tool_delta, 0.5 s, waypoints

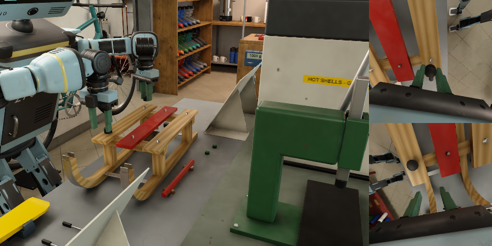R -262 413 988, 0 100 1, 91 0 -42, 46. L -156 425 1335, -1 100 0, -73 -1 68, 26. Base. Camera 1436, 0 38 93, 100 -1 0

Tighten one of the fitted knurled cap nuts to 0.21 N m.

R564476507500501465500 L500500509501501499474 B500500500
